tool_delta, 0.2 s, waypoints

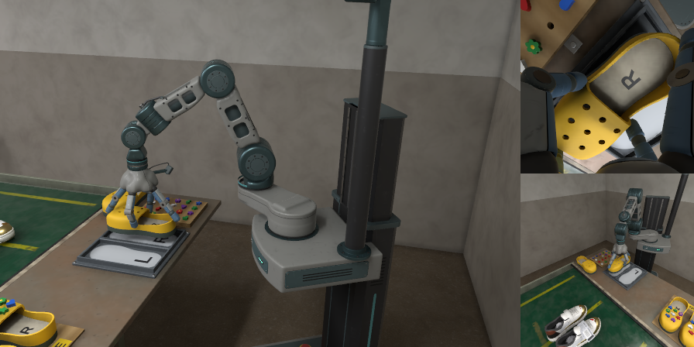R -356 658 1267, 0 100 0, -23 0 -97, 77, tips 0 -48 157, 114 0 147, 0 49 157, -111 0 148. Base. Camera 722, 1 37 93, 100 -2 0

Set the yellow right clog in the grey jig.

R500500504500500500486t500513497i495500504m500480495r507500504 B500500500
